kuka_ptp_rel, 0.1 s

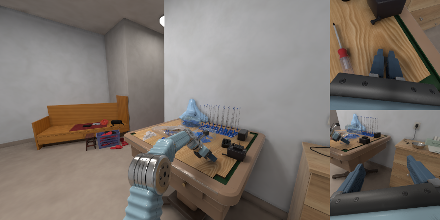R joints -18 -55 -12 134 20 27 116, 316 -256 170, 90 44 -7, 44 -86 26, 94. L joints -3 22 -22 72 35 53 112, 671 315 26, 64 -41 -64, -54 -84 0, 12. Torso joints 240. Camera 37 66 421, 69 70 -18, 71 -70 0

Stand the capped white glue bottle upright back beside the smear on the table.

L: PTP_REL {A1 1.05, A2 1.09, A3 0.73, A4 -2.14, A5 0.42, A6 2.95, A7 -1.72}
L: GRIP(2.5)
